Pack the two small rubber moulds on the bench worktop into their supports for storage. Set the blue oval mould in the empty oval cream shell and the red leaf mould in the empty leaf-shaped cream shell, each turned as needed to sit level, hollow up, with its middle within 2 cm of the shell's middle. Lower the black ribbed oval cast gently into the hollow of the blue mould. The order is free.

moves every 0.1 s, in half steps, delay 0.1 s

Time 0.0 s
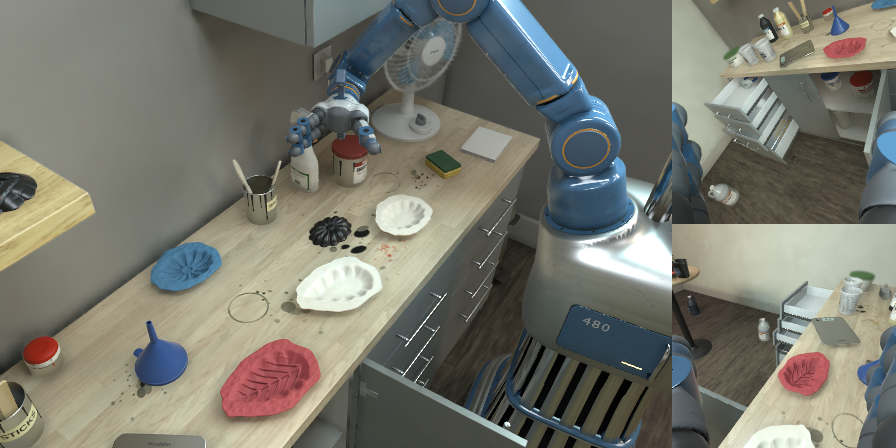C541 R501643467485512402401505516115t500428616i515570617m485570617e554580489 L630645360403523494504542591115t500572616i515429617m485429617e705564392

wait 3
R495512488505502496500t500502500i500497500m500497500
R490526472512504493500t500502501i500498501m500498501
R484546449523508487500t500507503i500495502m500495502
R478564430532512482500t500501500i500500499m500500499
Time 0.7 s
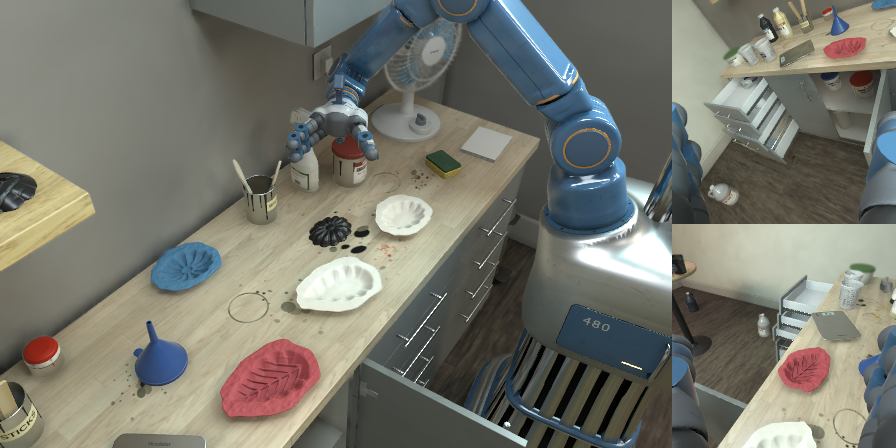C541 R500647463483519403402508519115t500430616i515569618m485569618e554579487 L630645360403523494504542591115t500572616i515429617m485429617e705564392

R474574418535514479500t500504502i500496501m500496501
R471578415536518478500t500508503i500493502m500493502
R470580413537520479500t500499500i500501500m500501500
R470580413537522482500t500501500i500499500m500499500
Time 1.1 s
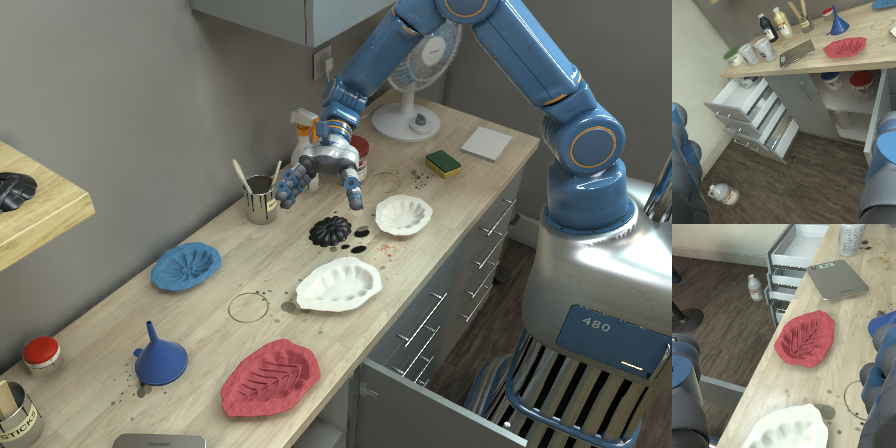C541 R494663444478546414407517533106t500436619i515564619m485564619e553578478 L630645360403523494504542591115t500572616i515429617m485429617e705564392

R470578413536524483500t500504501i500497501m500497501
R473580414536526483500t500507501i500495501m500495501
R471580412535528486500t500505501
R471580412535528489500t500493497i500505498m500505498
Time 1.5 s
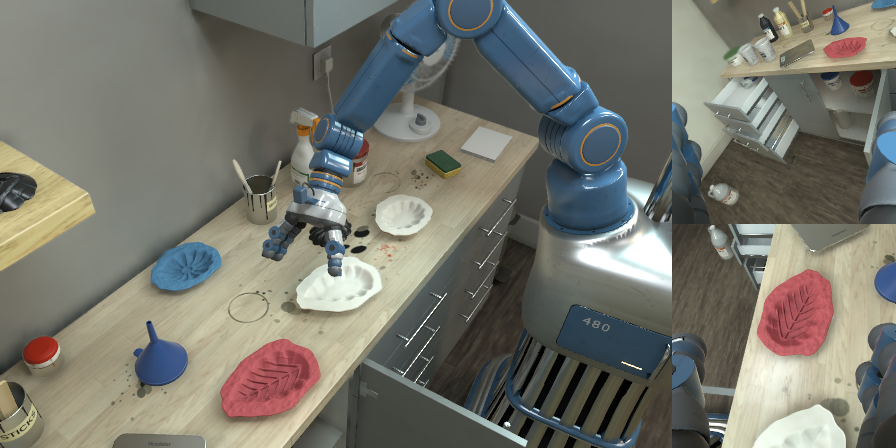C541 R487683423471572437419517556098t500440620i515561620m485561620e548582466 L630645360403523494504542591115t500572616i515429617m485429617e705564392

R471578415535530489500t500491496
R472576416534530490500
R473572421532530494500
R475564429529528497500
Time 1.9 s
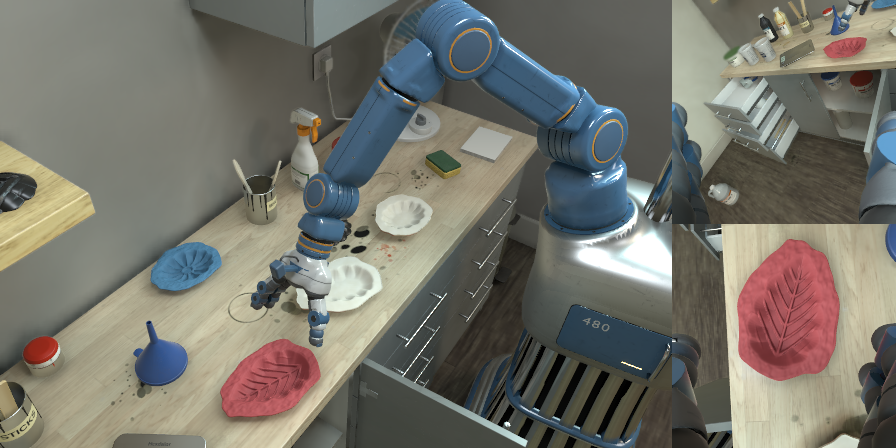C541 R482698407467586460432508573111t500432617i515566618m485566618e546593441 L630645360403523494504542591115t500572616i515429617m485429617e705564392

R482544447523522499500
R489526465516514500500
R496512485507508502500
hold
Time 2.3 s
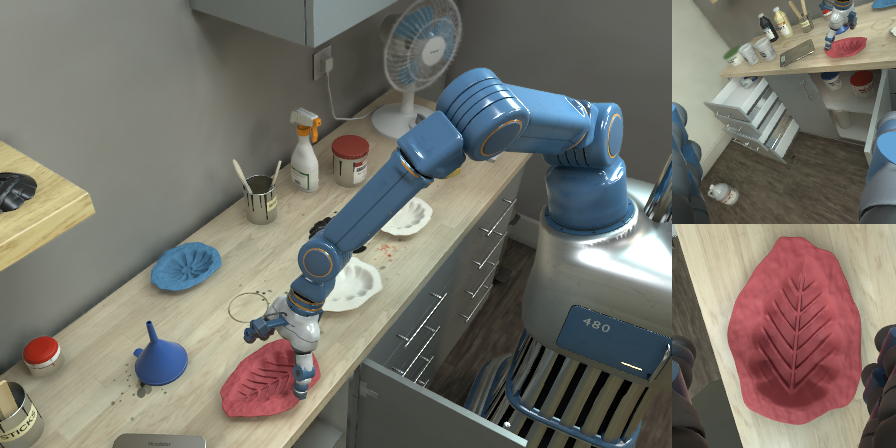C541 R478707397464591478443497582113t500431616i515567618m485567618e552603420 L630645360403523494504542591115t500572616i515429617m485429617e705564392

hold
R500500500
hold
hold
hold
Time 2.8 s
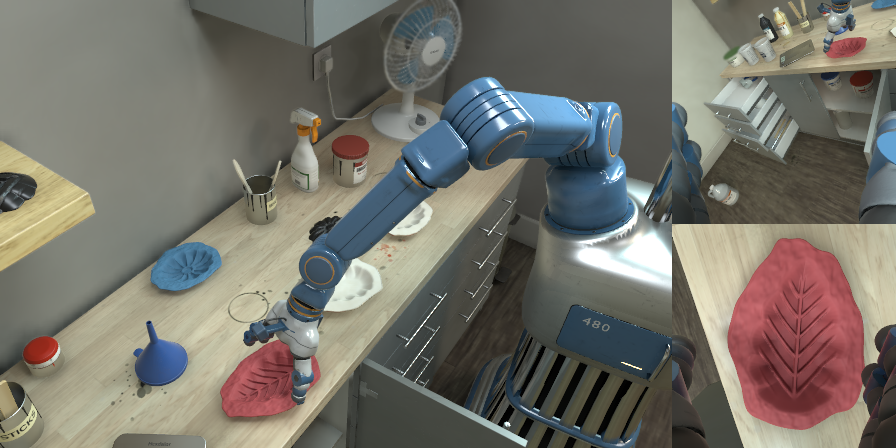C541 R478707397463590479443496582113t500431616i515567618m485567618e552603420 L630645360403523494504542591115t500572616i515429617m485429617e705564392

hold
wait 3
R500512500
R502528499
R503540500
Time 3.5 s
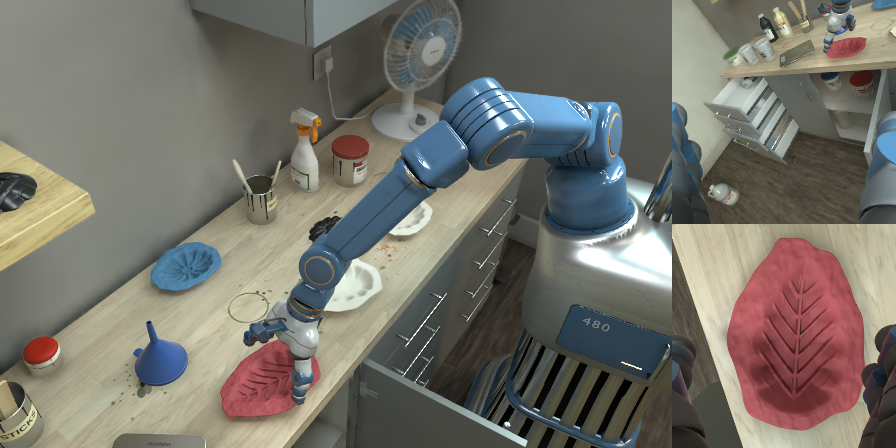C541 R478709397463590479443496582113t500431616i515567618m485567618e551605420 L630645360403523494504542591115t500572616i515429617m485429617e705564392

R501544502
R501538502
R498530501
R498522501
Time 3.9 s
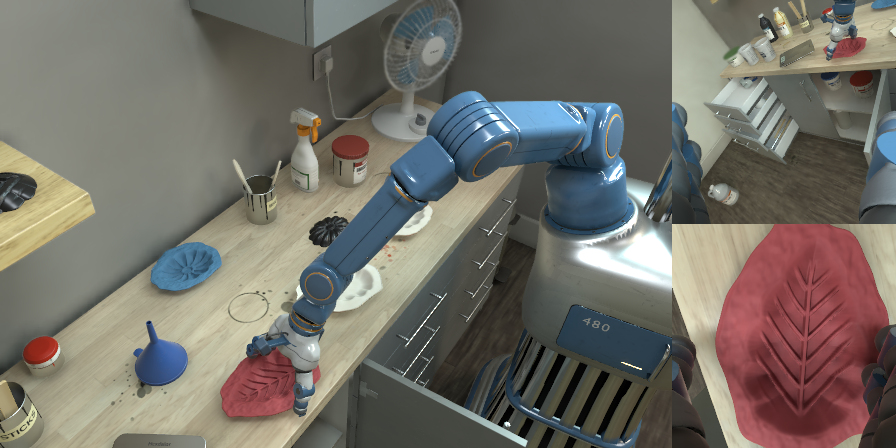C541 R479718397463590479443496582113t500431616i515567618m485567618e547611421 L630645360403523494504542591115t500572616i515429617m485429617e705564392

R500516500
R502508499m500499500
hold
hold
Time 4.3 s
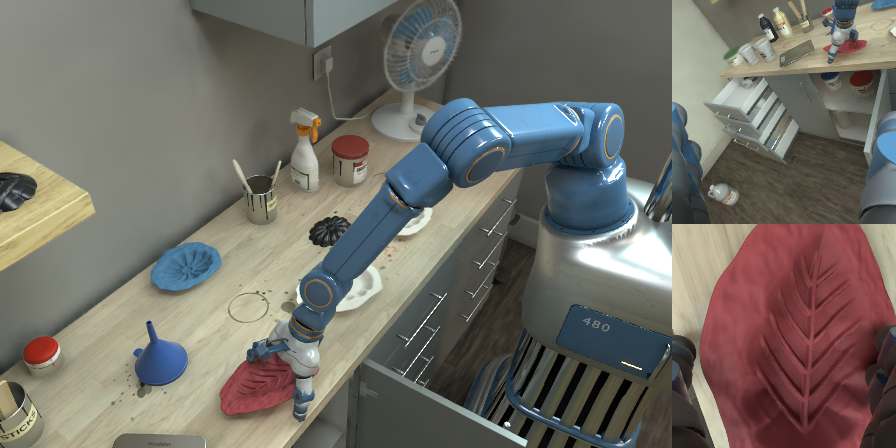C541 R479721397463590479443496582115t500431616i515567618m485570617e547612421 L630645360403523494504542591115t500572616i515429617m485429617e705564392

Rm499497501
hold
Rt500504500m499496501
Rt500516503
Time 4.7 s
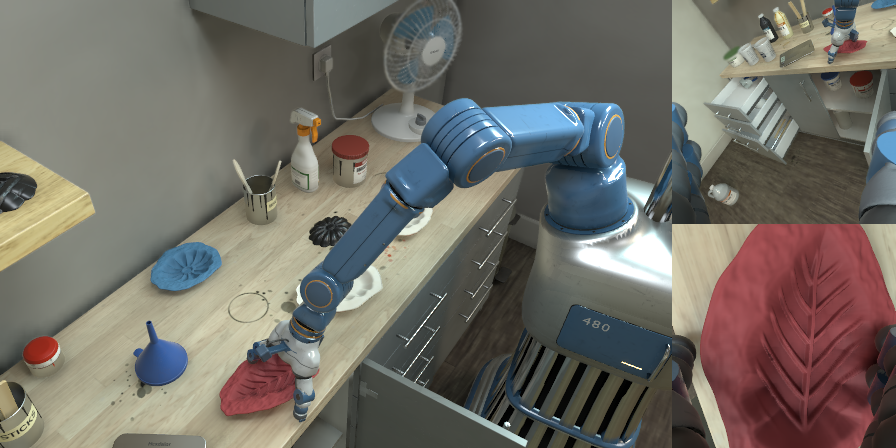C541 R479721397463590479443496582114t500431616i515567618m485569617e547612421 L630645360403523494504542591115t500572616i515429617m485429617e705564392

Rt500524504m499497501
Rt500524502
Rt500524499
Rt500523497
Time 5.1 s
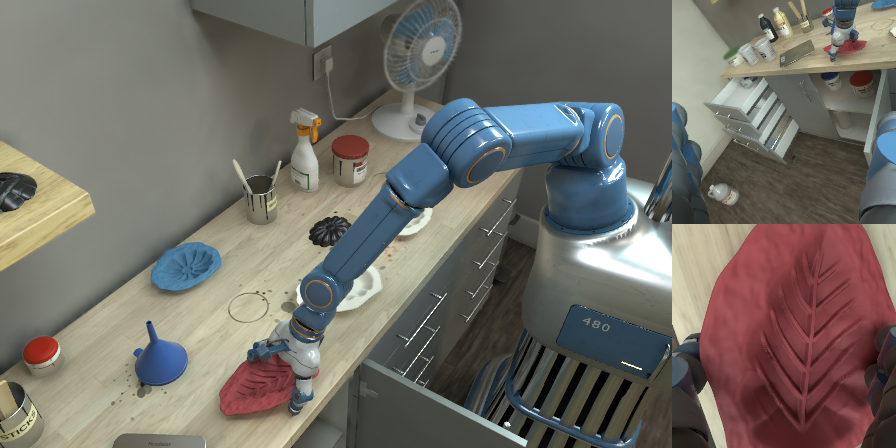C541 R479721397463590479443496582093t500453619i515567618m485569616e547612421 L630645360403523494504542591115t500572616i515429617m485429617e705564392

Rt500522495
Rt500521492
Rt500520490
Rt500516490
